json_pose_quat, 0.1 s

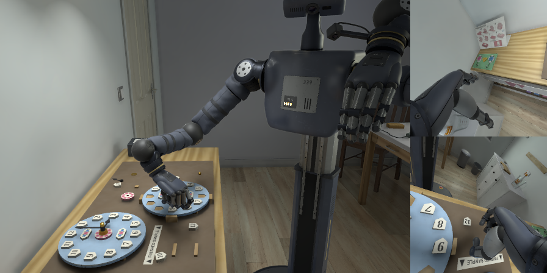R 479 -232 92, -1 -1 -100, -28 96 -1, 20, tips 17 23 107, 17 70 108, 7 44 74, -10 40 66, -21 39 60. L 476 268 456, 0 0 -100, -100 0 0, 96, tips 15 12 123, 21 -106 124, 4 -106 125, -12 -107 122, -28 -104 102. Base. Camera 1042 403 607, -71 -64 -30, -66 75 -2
{"right": {"position": [0.479, -0.232, 0.092], "rotation": [0.004, 0.144, -0.990, 0.004], "gripper": 0.020, "thumb": [0.017, 0.023, 0.107], "index": [0.017, 0.070, 0.108], "middle": [0.007, 0.044, 0.074], "ring": [-0.010, 0.040, 0.066], "little": [-0.021, 0.039, 0.060]}, "left": {"position": [0.476, 0.268, 0.456], "rotation": [0.000, -0.707, 0.707, 0.000], "gripper": 0.096, "thumb": [0.015, 0.012, 0.123], "index": [0.021, -0.106, 0.124], "middle": [0.004, -0.106, 0.125], "ring": [-0.012, -0.107, 0.122], "little": [-0.028, -0.104, 0.102]}, "base": [0.000, 0.000, 0.000]}

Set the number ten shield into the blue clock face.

{"right": {"position": [0.524, -0.209, 0.092], "rotation": [0.000, 0.009, -1.000, 0.002], "thumb": [0.017, 0.023, 0.108], "ring": [-0.010, 0.040, 0.065]}, "left": {"position": [0.475, 0.268, 0.456]}}
